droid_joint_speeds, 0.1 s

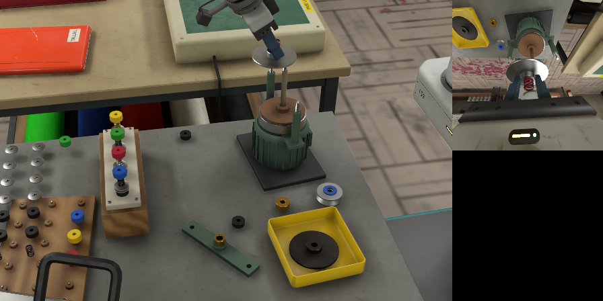R joints -6 36 71 1 101 1, 584 55 315, -46 -4 -89, 9 -100 -1, 32. Torso joints 488. Base. Camera 920 1184 1020, -16 -75 -64, -98 21 0

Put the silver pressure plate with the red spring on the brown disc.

[0.05, -0.16, 0.44, -0.03, -0.27, -0.05, 1.00, 0.000, 0.000, 0.000, 0.00]
